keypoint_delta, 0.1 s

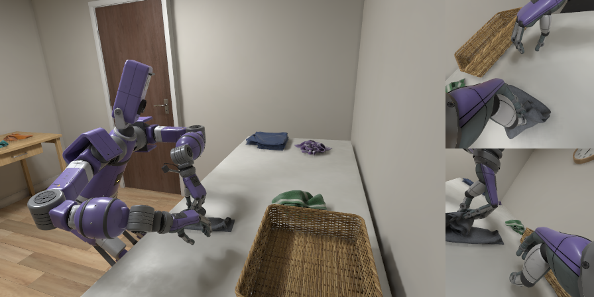R -108 540 771, 35 91 22, 77 -41 48, 36, tips 15 21 125, 21 72 125, 4 73 125, -13 73 121. L -151 547 963, -22 96 18, -74 -28 61, 0, tips 15 -36 125, 21 -51 126, 9 -52 125, -11 -42 119. Base. Camera 1393, -1 30 95, 100 5 0

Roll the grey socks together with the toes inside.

R500500500497502497504498502t500500500r500500500 L507499496494498502494499503t506457476i497527486m497513493r500501500 B500500500
